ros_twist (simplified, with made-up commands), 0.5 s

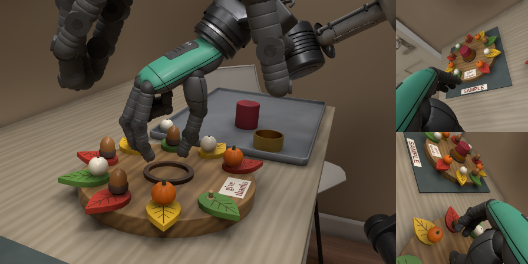R 479 40 91, 3 2 -100, 92 38 4, 30, tips 14 24 124, 24 68 125, 6 69 126, -10 43 58, -22 42 52. L 440 270 232, 0 0 -100, -100 0 0, 96, tips 15 12 123, 21 -106 124, 4 -106 125, -13 -107 122, -28 -104 102. Base. Camera 416 530 282, 4 -95 -32, -100 -7 6

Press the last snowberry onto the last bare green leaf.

right_twist: {linear: {x: 0.031, y: -0.214, z: 0.008}, angular: {x: -0.02, y: 0.01, z: 0.65}}
right_gripper: {position: 0.035}
right_thumb: {thumb_x: 0.000, thumb_y: 0.000, thumb_z: 0.000}
right_index: {index_x: 0.000, index_y: 0.000, index_z: 0.000}
right_middle: {middle_x: 0.000, middle_y: 0.000, middle_z: 0.000}
right_ring: {ring_x: 0.000, ring_y: -0.003, ring_z: 0.009}
right_little: {little_x: 0.001, little_y: -0.003, little_z: 0.009}
left_twist: {linear: {x: 0.000, y: 0.000, z: 0.000}, angular: {x: 0.00, y: 0.00, z: 0.00}}
left_gripper: {position: 0.096}
left_thumb: {thumb_x: 0.000, thumb_y: 0.000, thumb_z: 0.000}
left_index: {index_x: 0.000, index_y: 0.000, index_z: 0.000}
left_middle: {middle_x: 0.000, middle_y: 0.000, middle_z: 0.000}
left_ring: {ring_x: 0.000, ring_y: 0.000, ring_z: 0.000}
left_little: {little_x: 0.000, little_y: 0.000, little_z: 0.000}
cmd_vel: {linear: {x: 0.000, y: 0.000}, angular: {z: 0.000}}
